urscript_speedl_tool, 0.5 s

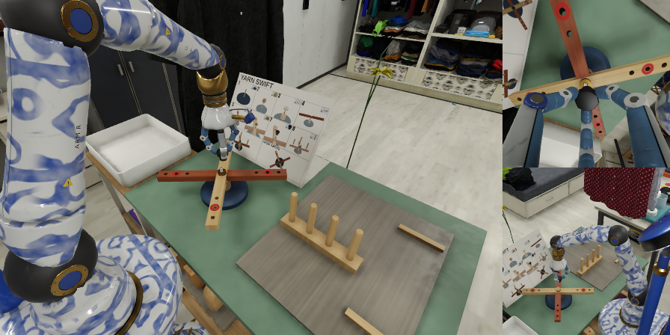R -100 423 606, 1 100 0, -73 1 -68, 29, tips 0 -21 146, 20 12 146, -20 12 146. Base. Camera 1419, -2 63 78, 100 4 0

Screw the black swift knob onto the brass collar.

speedl(in_tool([-0.023, 0.010, 0.006, 0.01, 0.00, -0.27]), a=5)
rq_move(229)
set_thumb([0.000, 0.000, 0.000])
set_index([0.000, 0.000, 0.000])
set_middle([0.000, 0.000, 0.000])
set_base([0.000, 0.000, 0.000])
